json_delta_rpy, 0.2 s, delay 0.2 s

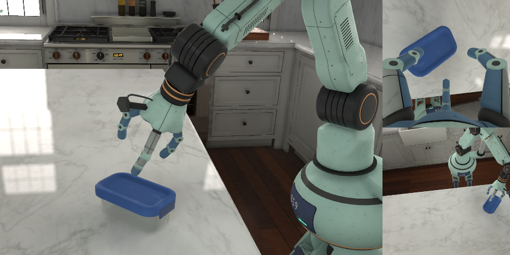R 515 152 1070, 37 -31 -88, -24 -94 23, 95, tips 0 -57 147, 47 27 148, -48 27 148. Camera 571 919 1421, -19 -91 -36, -98 18 4

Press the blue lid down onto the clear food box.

{"arm": {"position": {"x": -24.5, "y": -7.5, "z": 25.0}, "rotation": {"roll": 0.1, "pitch": 0.4, "yaw": 4.3}, "grip": 1.00}}
